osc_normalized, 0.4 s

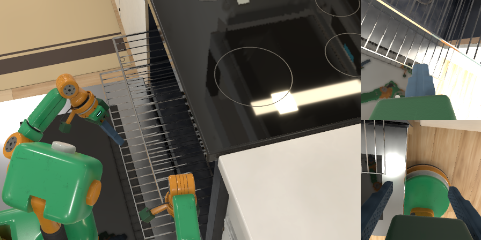R 326 46 699, 0 0 -100, 0 -100 0, 80. L 249 387 648, 47 -31 -82, 42 -74 52, 0. Camera 125 -562 2036, 18 56 -81, 96 -28 2

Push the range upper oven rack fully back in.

[0.000, 0.000, 0.000, 0.000, 0.000, 0.000, -1.00, 0.064, 0.184, -0.039, -0.244, -0.208, 0.301, 1.00]
